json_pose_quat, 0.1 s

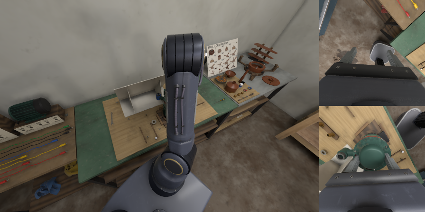R 321 -489 233, 0 0 -100, -59 81 0, 74. L 436 400 324, 0 -1 -100, 26 -96 1, 92. Base. Head -46 52. Camera 24 -55 792, 43 -45 -78, -72 -69 0
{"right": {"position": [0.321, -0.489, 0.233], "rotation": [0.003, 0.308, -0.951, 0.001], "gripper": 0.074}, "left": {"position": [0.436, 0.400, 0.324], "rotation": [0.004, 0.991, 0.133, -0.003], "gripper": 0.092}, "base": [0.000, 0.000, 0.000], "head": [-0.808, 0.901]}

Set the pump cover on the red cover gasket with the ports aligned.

{"right": {"position": [0.322, -0.490, 0.225], "gripper": 0.064}, "left": {"position": [0.436, 0.399, 0.324]}}
